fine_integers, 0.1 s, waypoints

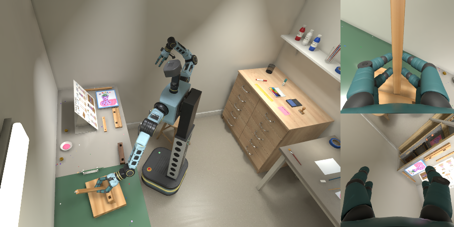R 321 -334 485, 35 1 -94, 0 100 1, 112, tips 19 -66 131, 19 66 131, -19 66 131, -19 -66 131. L 170 804 214, 57 70 -43, 82 -47 32, 13, tips 19 15 130, 19 -15 130, -19 -15 130, -19 15 130. Base. Camera -370 1294 1589, 22 -68 -70, -90 -41 12
32089,-33395,48501,0,27861,72,11170,1860,-6591,13113,1857,6580,13117,-1857,6579,13118,-1857,-6577,13118,16953,80440,21398,-19863,-14271,-14843,1302,1860,1456,12957,1857,-1466,13004,-1857,-1468,13004,-1857,1452,12981,0,0,0

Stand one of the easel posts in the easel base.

32111,-33394,48492,52,27890,-9,11170,1860,-6583,13117,1857,6567,13123,-1857,6567,13123,-1857,-6567,13123,14822,80232,20161,-19659,-10787,-14908,0,1860,-771,11840,1857,2305,10326,-1857,2232,10434,-1857,-2169,10493,37,-15,6
